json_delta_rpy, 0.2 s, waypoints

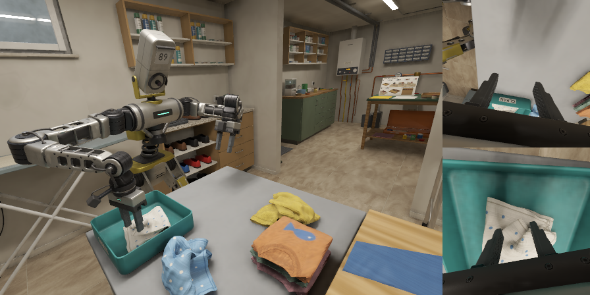R 372 -396 48, 0 0 -100, -99 -13 0, 46. L 433 37 171, -6 -34 -94, 98 -18 0, 60. Base. Camera 926 -660 460, -56 77 -31, 82 56 -7

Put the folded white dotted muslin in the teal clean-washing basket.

{"right": {"position": {"x": 1.7, "y": 1.1, "z": 1.0}, "rotation": {"roll": -0.4, "pitch": -0.3, "yaw": -8.5}}, "left": {"position": {"x": -0.3, "y": 0.0, "z": -0.1}}}
